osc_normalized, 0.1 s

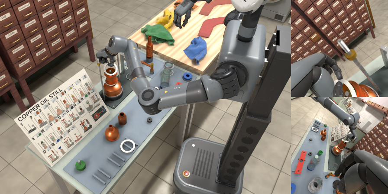R 365 -297 1119, 0 0 -100, 67 74 0, 9, tips 17 34 123, 25 60 124, 6 59 125, -13 40 67. L 687 21 1001, 0 0 -100, -96 29 0, 0, tips 16 -34 109, 24 -52 109, 6 -44 65, -13 -42 58. Base. Camera 141 992 1956, 22 -63 -74, -95 -32 0

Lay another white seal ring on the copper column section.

[0.000, 0.000, 0.000, 0.000, 0.000, 0.000, 0.81, 0.000, 0.000, 0.000, 0.000, 0.000, 0.000, 0.000, 0.000, 0.000, 0.000, 0.000, 0.000, 0.004, -0.002, -0.032, -0.002, 0.002, 0.003, 1.00, 0.000, 0.000, 0.000, 0.000, 0.000, 0.000, 0.000, 0.000, 0.000, 0.000, 0.000, 0.000, 0.000, 0.000, 0.000]
